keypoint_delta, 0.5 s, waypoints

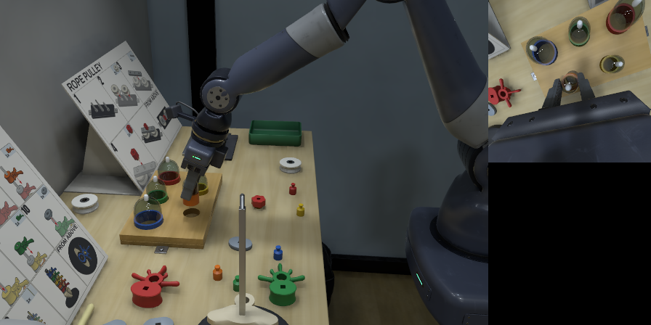R -110 474 821, -32 94 7, 18 -1 98, 33. Base. Camera 558, 0 45 89, 100 0 0

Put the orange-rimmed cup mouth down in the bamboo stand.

R499516503501500511497500489 B500500500
